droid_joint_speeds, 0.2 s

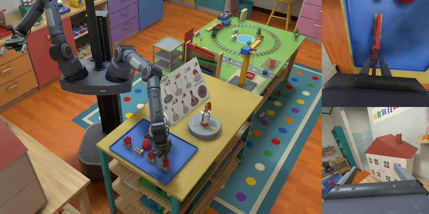R joints 16 -28 -77 125 55 84 51, 186 -436 430, 98 18 -7, 17 -98 -10, 110. L joints 29 72 17 39 -46 59 -131, 643 470 66, 10 14 -98, -82 57 0, 28. Torso joints 578. Base. Camera 1674 497 1328, -76 -3 -65, -5 100 0

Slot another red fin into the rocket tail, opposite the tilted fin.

[0.00, 0.00, 0.00, 0.00, 0.00, 0.00, 0.00, 0.00, 0.00, 0.00, 0.00, 0.00, 0.00, 0.00, 0.00, 1.00, 0.000, 0.000, 0.000, 0.00]
